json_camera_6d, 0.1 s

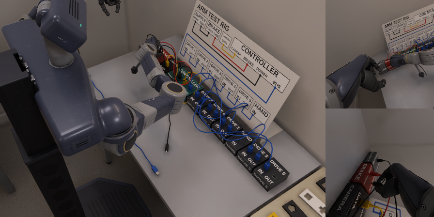R -18 -267 1622, 59 12 80, -53 -68 50, 1, tips 15 36 123, 16 57 124, 7 45 63, -10 43 56, -22 42 51. L -219 -420 1456, 18 84 51, -85 39 -35, 15, tips 15 -26 124, 16 -68 125, 6 -44 74, -10 -40 66, -21 -39 59. Base. Camera 1117, 0 -67 -74
{"right": {"position": [-0.018, -0.267, 1.622], "rotation": [-0.603, 0.722, 0.339, -0.535, -0.681, 0.500], "gripper": 0.001, "thumb": [0.015, 0.036, 0.123], "index": [0.016, 0.057, 0.124], "middle": [0.007, 0.045, 0.063], "ring": [-0.010, 0.043, 0.056], "little": [-0.022, 0.042, 0.051]}, "left": {"position": [-0.219, -0.420, 1.456], "rotation": [0.498, 0.365, -0.787, -0.848, 0.393, -0.354], "gripper": 0.015, "thumb": [0.015, -0.026, 0.124], "index": [0.016, -0.068, 0.125], "middle": [0.006, -0.044, 0.074], "ring": [-0.010, -0.040, 0.066], "little": [-0.021, -0.039, 0.059]}, "base": [0.000, 0.000, 0.000]}

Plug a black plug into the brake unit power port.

{"right": {"position": [-0.016, -0.263, 1.630], "rotation": [-0.606, 0.721, 0.337, -0.535, -0.682, 0.499], "gripper": 0.000, "thumb": [0.018, 0.059, 0.113], "index": [0.021, 0.035, 0.114], "middle": [0.007, 0.045, 0.063], "ring": [-0.010, 0.042, 0.056], "little": [-0.022, 0.042, 0.052]}, "left": {"position": [-0.219, -0.420, 1.456], "rotation": [0.498, 0.365, -0.787, -0.848, 0.393, -0.354], "gripper": 0.014, "thumb": [0.015, -0.025, 0.124], "index": [0.015, -0.068, 0.125], "middle": [0.006, -0.043, 0.074], "ring": [-0.010, -0.040, 0.066], "little": [-0.021, -0.039, 0.059]}, "base": [0.000, 0.000, 0.000]}
